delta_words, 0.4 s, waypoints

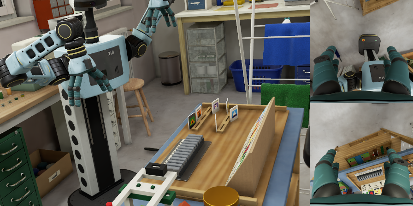R -257 373 1156, 13 99 -4, 71 -7 71, 112, tips 19 -66 131, 19 66 131, -19 66 131, -19 -66 131. L -3 250 1608, 0 100 0, -70 0 -71, 112, tips 19 66 131, 19 -66 131, -19 -66 131, -19 66 131. Base. Camera 560, -4 35 94, 99 12 0

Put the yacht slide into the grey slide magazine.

R right 3 up 7 near 2 tipnear 3 ccw 1 tipleft 2t500500500i500500500m500500500r500500500 L right 1 down 1 tipaway 0
